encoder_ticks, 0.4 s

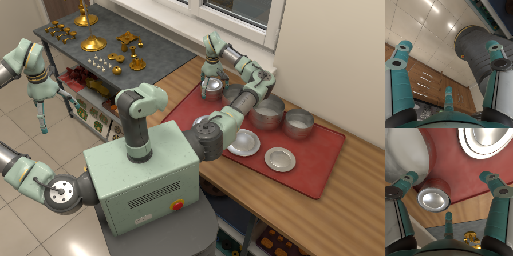R joints 80 66 -71 85 -138 123 91, 491 -487 924, 1 -1 -100, 43 90 0, 127, tips 0 -72 146, 62 36 147, -62 36 147. L joints 116 41 -84 110 -111 131 -65, 411 185 1117, 0 0 -100, 0 -100 0, 142, tips 0 82 147, 71 -41 147, -71 -41 147. Torso joints 316. Base. Camera -542 122 1919, 61 -30 -73, -44 -90 0
2960,2799,1239,3012,478,3442,3080,127,0,-72,146,62,36,147,-62,36,147,3370,2515,1089,3295,789,3539,1312,142,0,82,147,71,-41,147,-71,-41,147,316,0,0,2048

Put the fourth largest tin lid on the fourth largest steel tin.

2844,2914,1304,3337,538,3398,3315,128,0,-72,146,63,36,147,-61,36,147,3370,2515,1088,3294,788,3539,1311,142,0,82,147,71,-41,147,-71,-41,147,316,0,0,2048
